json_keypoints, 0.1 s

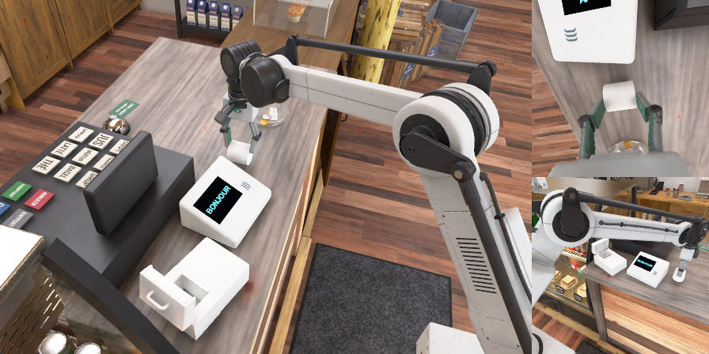R 679 -481 70, 0 0 -100, 100 -2 0, 56. Camera 415 350 820, 16 -69 -70, -96 -27 5
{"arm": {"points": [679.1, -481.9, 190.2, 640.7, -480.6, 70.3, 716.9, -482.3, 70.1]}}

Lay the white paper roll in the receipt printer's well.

{"arm": {"points": [678.9, -479.7, 240.2, 645.3, -478.5, 120.3, 711.9, -480.0, 120.1]}}
